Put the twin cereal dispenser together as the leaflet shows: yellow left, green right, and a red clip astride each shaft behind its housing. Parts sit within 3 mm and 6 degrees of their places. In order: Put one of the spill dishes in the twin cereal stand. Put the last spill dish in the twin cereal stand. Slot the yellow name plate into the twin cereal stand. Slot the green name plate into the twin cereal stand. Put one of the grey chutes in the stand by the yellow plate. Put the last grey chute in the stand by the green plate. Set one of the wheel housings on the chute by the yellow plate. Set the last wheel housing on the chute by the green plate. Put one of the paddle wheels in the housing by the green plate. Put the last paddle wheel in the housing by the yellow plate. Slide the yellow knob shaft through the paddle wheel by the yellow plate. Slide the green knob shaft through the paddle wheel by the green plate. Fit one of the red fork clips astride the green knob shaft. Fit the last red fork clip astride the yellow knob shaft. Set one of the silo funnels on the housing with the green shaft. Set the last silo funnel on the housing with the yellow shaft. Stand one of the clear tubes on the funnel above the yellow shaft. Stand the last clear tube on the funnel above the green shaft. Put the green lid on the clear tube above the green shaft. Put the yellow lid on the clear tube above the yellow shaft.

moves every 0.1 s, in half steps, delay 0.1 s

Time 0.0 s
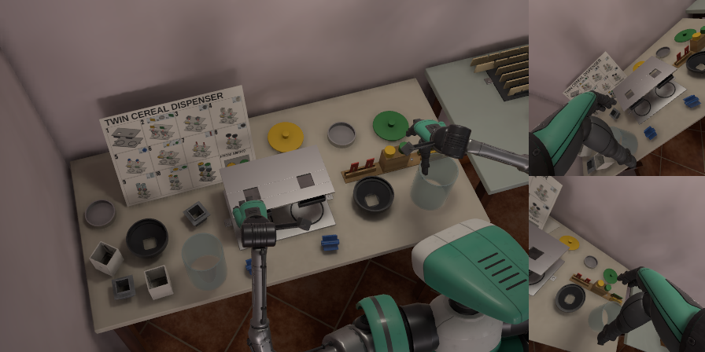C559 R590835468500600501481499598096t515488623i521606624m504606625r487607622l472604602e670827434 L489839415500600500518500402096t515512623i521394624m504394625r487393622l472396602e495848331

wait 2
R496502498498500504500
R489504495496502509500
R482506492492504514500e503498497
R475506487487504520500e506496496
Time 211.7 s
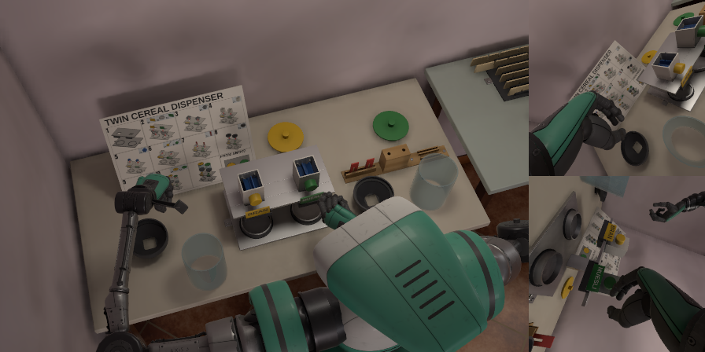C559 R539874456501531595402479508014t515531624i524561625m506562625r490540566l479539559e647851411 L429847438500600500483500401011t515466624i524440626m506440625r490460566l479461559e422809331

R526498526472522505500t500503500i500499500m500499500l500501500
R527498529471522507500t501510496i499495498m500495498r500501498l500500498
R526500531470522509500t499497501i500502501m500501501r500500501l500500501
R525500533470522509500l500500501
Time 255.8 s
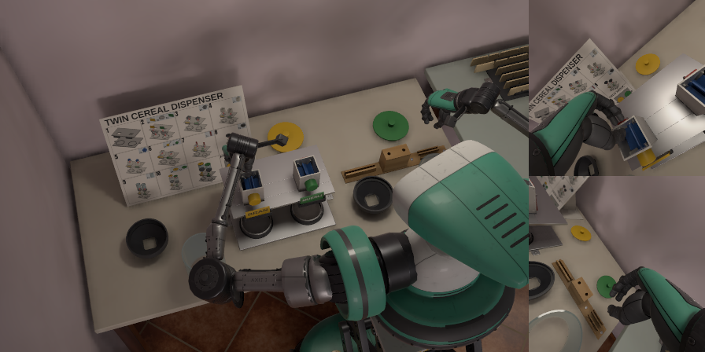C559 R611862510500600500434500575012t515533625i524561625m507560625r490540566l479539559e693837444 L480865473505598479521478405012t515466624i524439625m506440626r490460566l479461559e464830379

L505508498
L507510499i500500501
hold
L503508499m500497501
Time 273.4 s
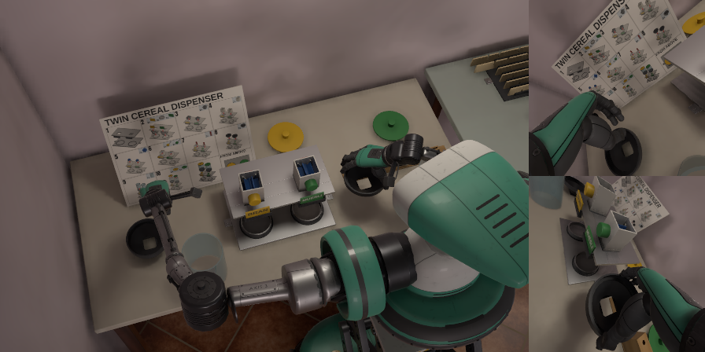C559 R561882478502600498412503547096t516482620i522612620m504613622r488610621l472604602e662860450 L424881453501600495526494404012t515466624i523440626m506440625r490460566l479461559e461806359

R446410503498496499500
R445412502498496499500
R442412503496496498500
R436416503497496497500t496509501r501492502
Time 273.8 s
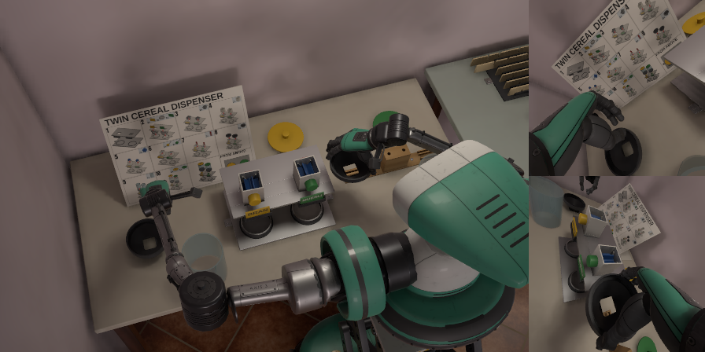C559 R549863478504600496411505545096t516482620i522612620m504613622r488610621l472604602e646855459 L424881453501600495526494404012t515466624i523440626m506440625r490460566l479461559e461806359

R428424500497496497500e418436539
R416440497497496497500e430418542
R410456496494494498500e430418531
R414480498494494498500e429446509
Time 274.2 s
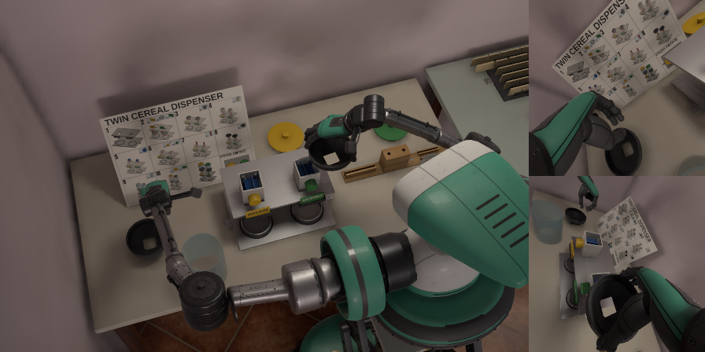C559 R533849478507600493410509542096t515482619i522612621m504613622r488609621l472604602e628842468 L424881453501600495526494404012t515466624i523440626m506440625r490460566l479461559e461806359

R424500500496496498500e436472492
R452522499e464494489
R478530499499500502500
R496524500
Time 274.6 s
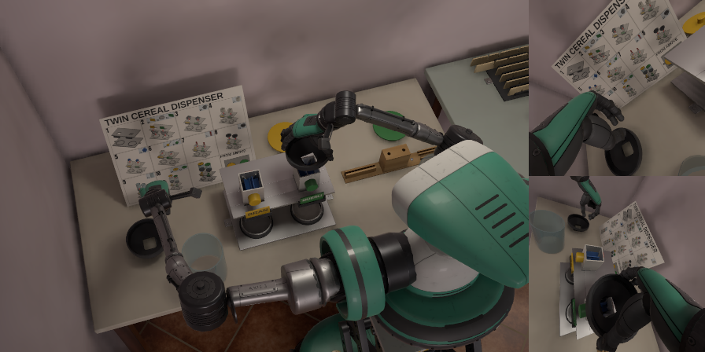C559 R519850477509599491409512539096t515482619i522612621m504613622r488609621l472604602e615833468 L424881453501600495526494404012t515466624i523440626m506440625r490460566l479461559e461806359

hold
hold
hold
hold
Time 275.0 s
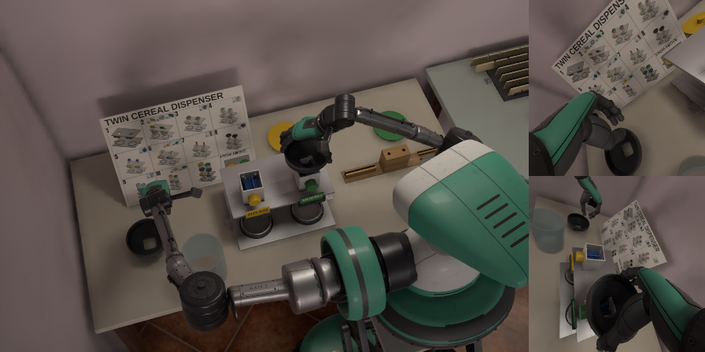C559 R519852477509599490409512539096t515482619i522612621m504613622r488609621l472604602e615835467 L424881453501600495526494404012t515466624i523440626m506440625r490460566l479461559e461806359

R500504500501504498500
R500508500503508499500
R501508498503508499500
R501508498502508496500
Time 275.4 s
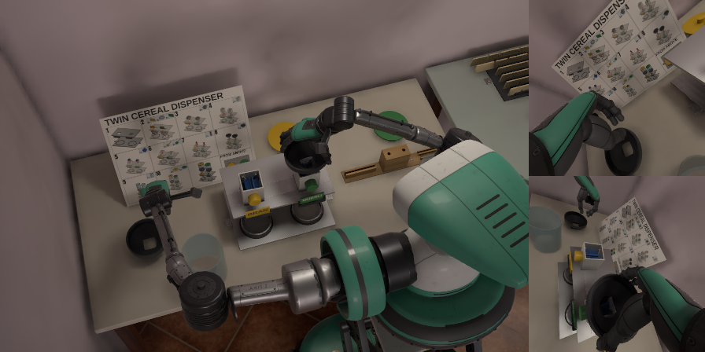C559 R519853477509599491410512543096t515482619i522612621m504613622r488609621l472604602e615835467 L424881453501600495526494404012t515466624i523440626m506440625r490460566l479461559e461806359

R499510497502506496500
R498510499t497508502m501493501r500492502
R497508503
R496504505501500503500
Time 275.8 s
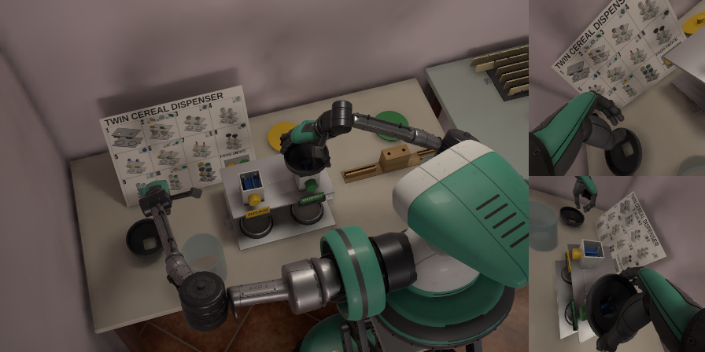C559 R519855477510599492412513546096t515482619i521612621m504612622r487609621l472604602e615836467 L424881453501600495526494404012t515466624i523440626m506440625r490460566l479461559e461806359

R498504499503500508500
R506506496506500511500
R509506495507500514500
R509506495507500514500
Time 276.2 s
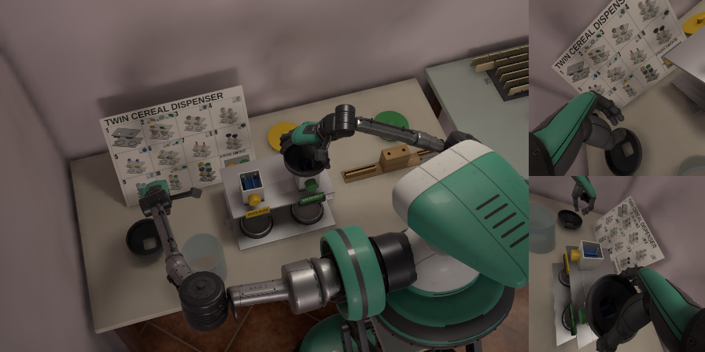C559 R519856477504600495411506546096t515481619i521611621m504612622r487608621l472604602e617838466 L424881453501600495526494404012t515466624i523440626m506440625r490460566l479461559e461806359

R506506496507500509500
R503508497502500505500
hold
R500498500500500500500
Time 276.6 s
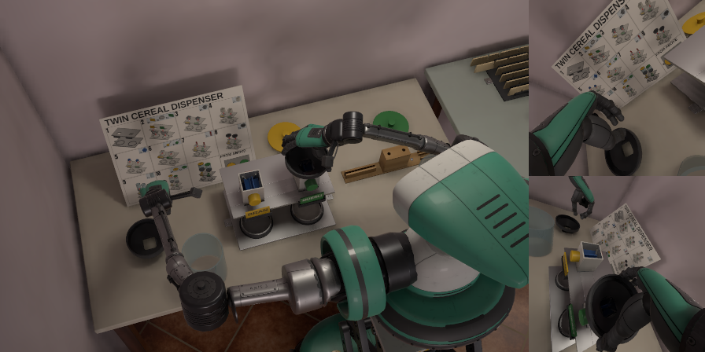C559 R519858477498600498411499546096t515481619i521611621m504612622r487608621l472604602e621842466 L424881453501600495526495404012t515466624i523440626m506440625r490460566l479461559e461806359

hold
hold
R500500500
Ri499490503
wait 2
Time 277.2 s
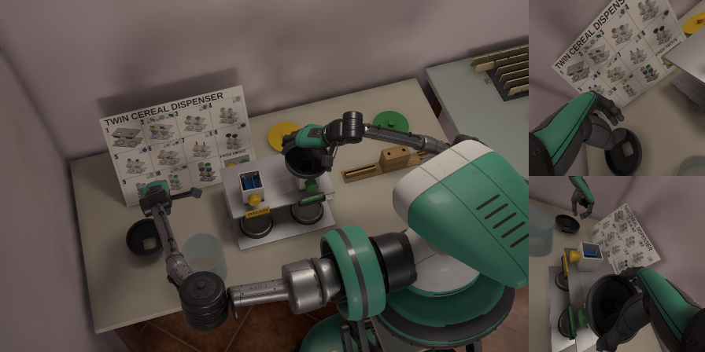C559 R519858477498600498411499546096t515481619i521611621m504612622r487608621l472604602e621841466 L424881453501600495526494404012t515466624i523440626m506440625r490460566l479461559e461806359

R500500500499502497500
R500498500499506497500
R500498500500508500500
R502498501500508500500
R502500501500506500500
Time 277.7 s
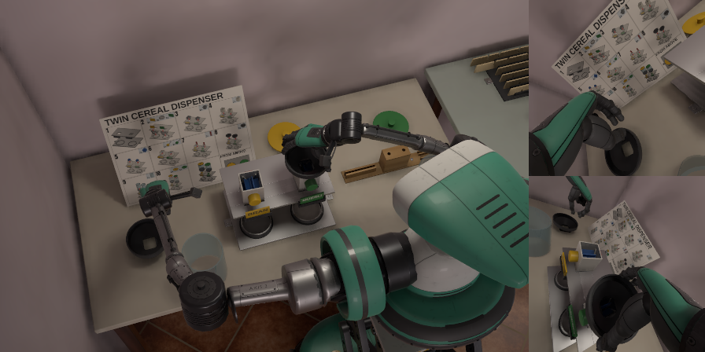C559 R519857477499600498413500549096t515481619i521611621m504612622r487608621l472604602e621841466 L424881453501600495526494404012t515466624i523440626m506440625r490460566l479461559e461806359

R500500500500506500500
hold
hold
hold
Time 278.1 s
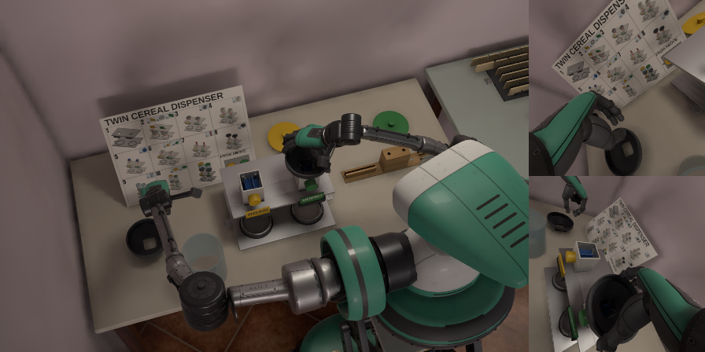C559 R519858477498600498415500553096t515481619i521611621m504612622r487608621l472604602e620841466 L424881453501600495526494404012t515466624i523440626m506440625r490460566l479461559e461806359

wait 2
Rt498508502r501492502 Le498490504
Le499480508
Le498478510
L501498503e500476511
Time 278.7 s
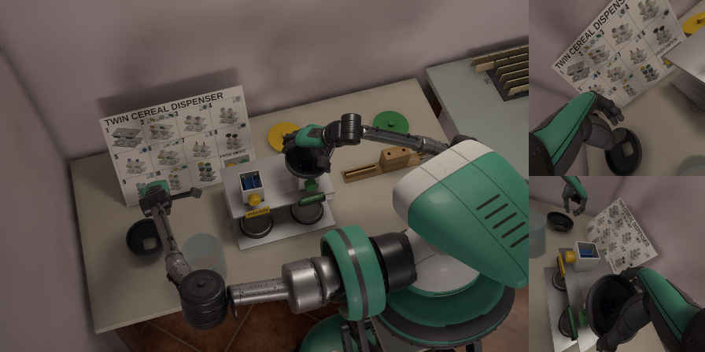C559 R519858477499600498415500553096t515481619i521611621m504612622r487608621l472604602e620841466 L424881453501600494526494404012t515466624i523440626m506440625r490460566l479461559e461804360

L501496503e500476511
Le500484511
hold
hold
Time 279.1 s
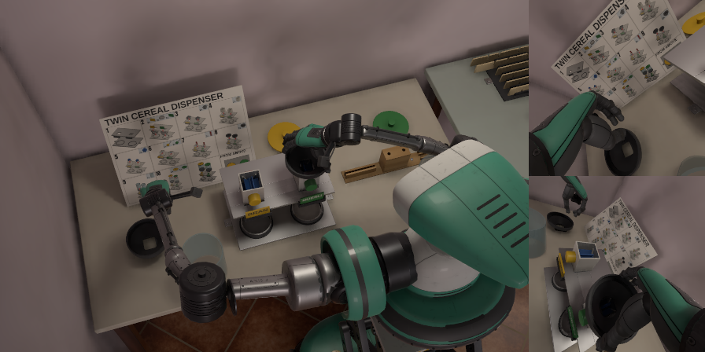C559 R519857477499600498415500553096t515481619i521611621m504612622r487608621l472604602e620841466 L424881453501600495526494404012t515466624i523440626m506440625r490460566l479461559e461799362

hold
hold
Lt500501500i500499500
Lt499512502i501485501m500493501r500500503
Lt499535501i501460497m500471501r499496521l501503507
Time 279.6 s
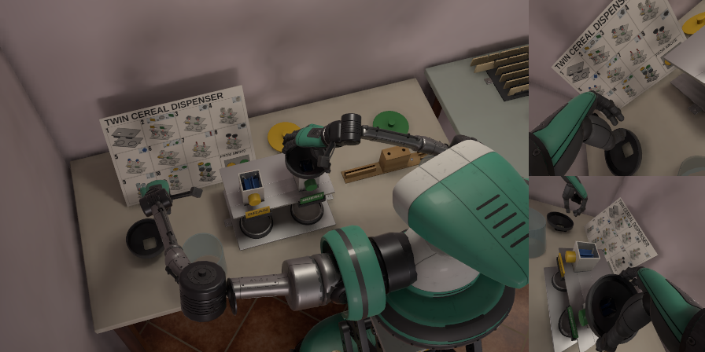C559 R519858477499600498415500553096t515481619i521611621m504612622r487608621l472604602e620841466 L424881453501600495526494404013t515467624i523439626m506440625r490460566l479461559e461799362

Lt499554492i500448490m499453495r496470544l498490534
Lt499552484i498450482m498445485r495429541l493452544
Lt500537481i496470485m498458482r497422518l489416517
Lt499517488i497484490r501446497l491426490
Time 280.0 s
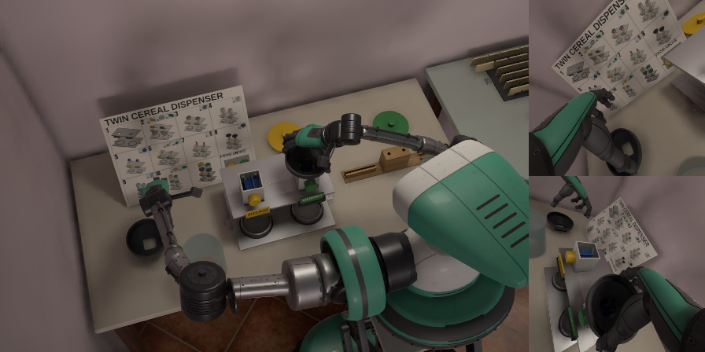C559 R519858477499600498415500553096t515481619i521611621m504612622r487608621l472604602e620841466 L424881453501600495526494404096t514525616i523380614m505385618r486412616l474434604e461799362

Lt501507493l497464481
Lr501488493l501491491
Rt498506502i499494502m500496501r501495502 L494504498t501497503i500504504m500504504r501497500l502500499
R500500500t500501500i500499500m500499500r500499500 L482514490502500501500t500498502i500503502m500501501
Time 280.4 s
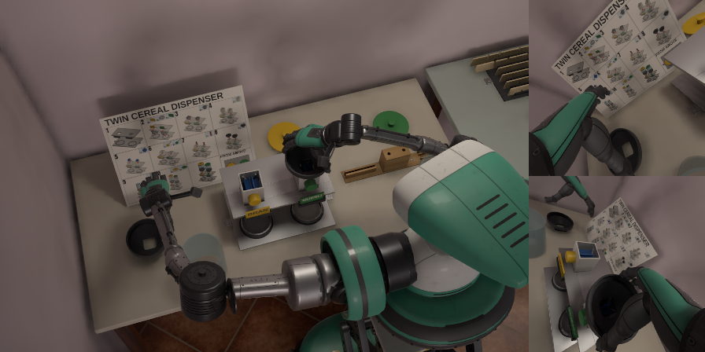C559 R519858477499600498415500553096t515481619i521611621m504612622r487608621l472604602e620841466 L424881453501600495526494404096t515536607i521370608m504370608r487373607l470378587e461799362

R497500501t500499500i500501500m500501500r500501500l500501500 L464526482504500502500t500500499r500499500l500499499
Rt500499499i500501499m500501499r500501499l500502499 L445540476506500501500t500498502i500502501m500501500r500501501l500499500
Rt499498499i500502499m500502499r500502499l500503498 L435554470506500501500t500493505i500506504m500503502
Rt499498499i500502498m500503498r500503498l500504497 L440566468506498502500t500486509i500509505m500506503
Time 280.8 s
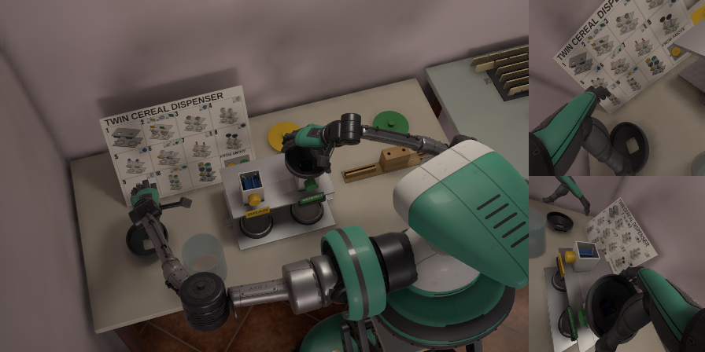C559 R519858477499600498415500553096t516478618i521613620m504613621r487609620l472605602e620841466 L415888449501600498526498403096t515533609i521374611m504372610r488373608l470378587e461809360

R500496500t504494496i500507495m500507495r500509494l500509493 L456564477t500500501i500499500m500502502
R500482500t499492493i500508494m500508494r500510493l499513489 L477554488t500499501i500499500m499500500
R502470501t498493494r500509494 L493538497t500506496i500495497m500498500
R502464501t497498498i500504498m500504498r500506495 L498520499500500500500i500498499m500499500
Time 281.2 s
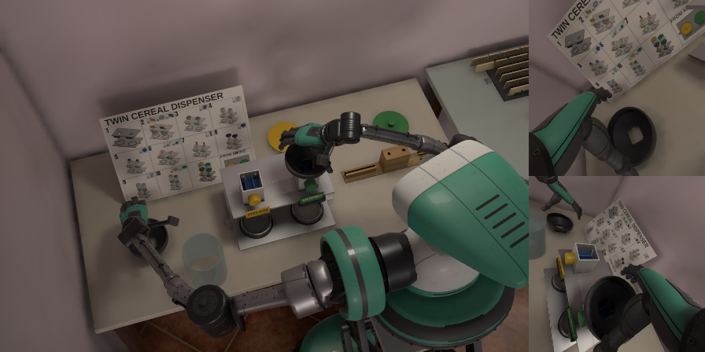C559 R519855477498600498415500553096t516470613i522620614m504621616r487619614l472615594e620841466 L407900445500600500526500404096t515528614i521377613m504375612r488374609l470378587e464828361

R505462498r500504497
R522456501500498500500
R547460503500496500500 Lt500501500
R578476505500492500500
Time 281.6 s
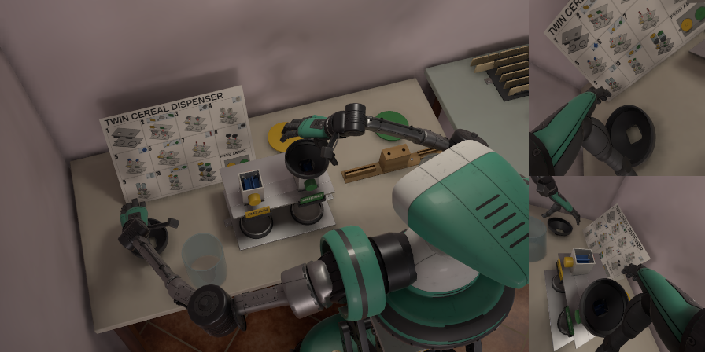C559 R522847477498600498414500552096t515470613i522623613m504624615r487624610l471618591e619837468 L407902445500600500526500404096t515531611i521375612m504374612r488374609l470378587e464830362

R599494508500490500500
R609506510501490498500
R610516508501490498500
R608528507499490497500
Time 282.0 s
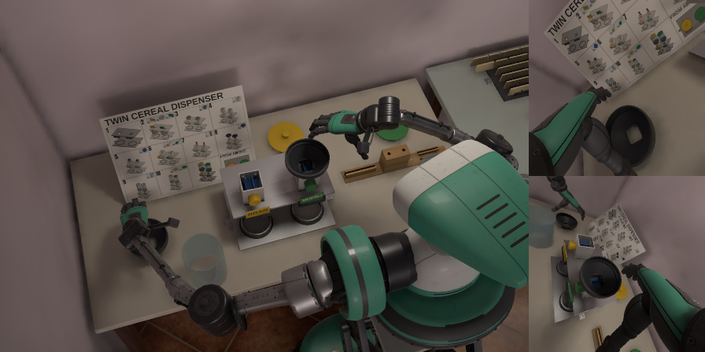C559 R543846479498600499411499546096t515470613i522623613m504624615r487624610l471618591e636841469 L407902445500600500526500404096t515532611i521375612m504374612r488374609l470378587e464830362

R604538506499490497500
R602544505499490497500
R600550506498490499500
R596554504498490499500
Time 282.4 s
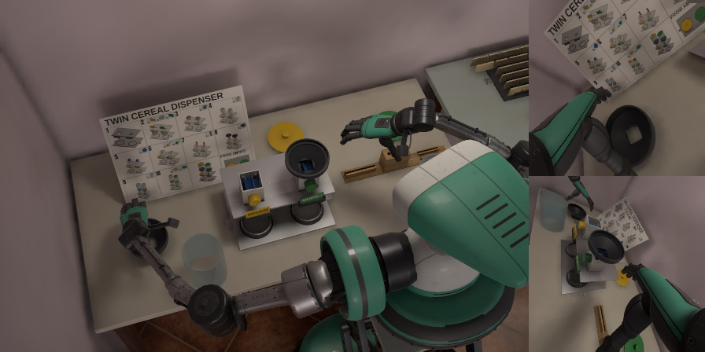C559 R565854480499600499408500539096t515470613i522623613m504624615r487624610l471618591e659846463 L407902445500600500526500404096t515532611i521375612m504374612r488374609l470378587e464830362

R592554503501492498500
R584552503501492498500
R573548503e580474450
R554538501498496499500
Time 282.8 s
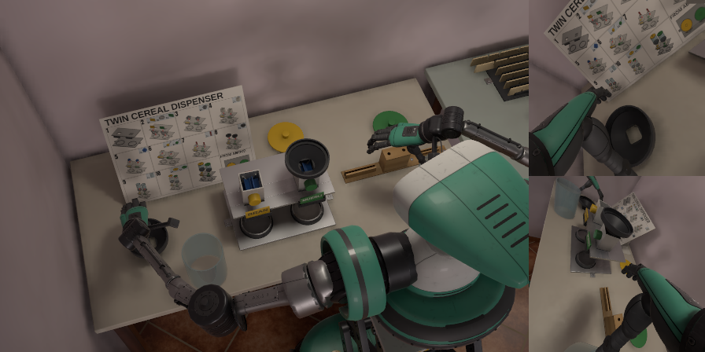C559 R584865481500600499406500533096t515470613i522623613m504624615r487624610l471618591e681845451 L407902445500600500526500404096t515532611i521375612m504374612r488374609l470378587e464830362

R536524502 L500500500
R516512503501498498500
hold
hold
